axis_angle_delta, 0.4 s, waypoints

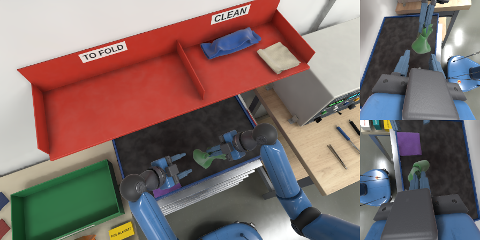R 543 -15 192, 24 62 -75, 95 0 30, 6. L 534 103 222, 19 -78 -60, -95 0 -30, 50. Base. Camera 345 178 991, 42 -15 -90, -37 -93 -2

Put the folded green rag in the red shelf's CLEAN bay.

right position: 0.6 0.4 -0.9; rotation: -0.93 0.23 -0.28 11.6; gripper: 0.0
left position: 1.7 0.2 -2.8; rotation: -0.86 0.45 -0.26 7.8
base: 0.0 0.0 0.0
